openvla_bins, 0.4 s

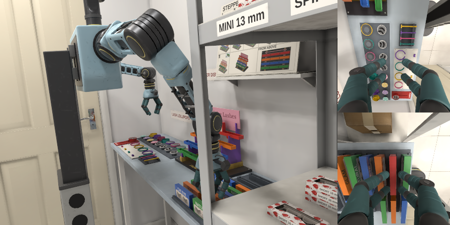R 133 247 812, 9 99 15, -91 14 -39, 17, tips 19 -17 131, 19 17 131, -19 17 131, -19 -17 131. L -92 -2 1513, 10 98 15, -91 15 -40, 32, tips 19 24 131, 19 -24 132, -19 -25 132, -19 24 131. Base. Camera 451, -9 -99 -14

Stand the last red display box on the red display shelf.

128 128 130 128 128 128 40 128 128 128 128 128 128 128 128 128 128 128 128 128 128 128 128 128 128 72 128 128 128 128 128 128 128 128 128 128 128 128 128 128 128
